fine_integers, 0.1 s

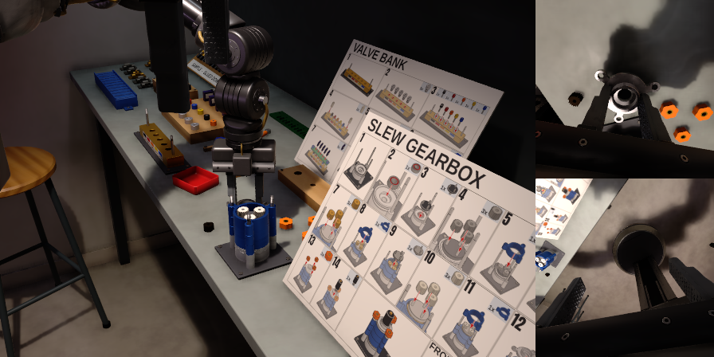R 367 -18 444, 0 0 -100, -25 -97 0, 110. L 419 482 41, 0 0 -100, 99 -15 0, 36. Camera 385 -447 567, 7 89 -46, 100 -9 -1
36720,-1832,44375,-31166,3955,68,11000,41929,48172,4117,23837,20417,12,3614

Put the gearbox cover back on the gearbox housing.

36659,-1877,44397,-31159,3955,57,11000,41920,48053,9393,23848,20432,2,3178
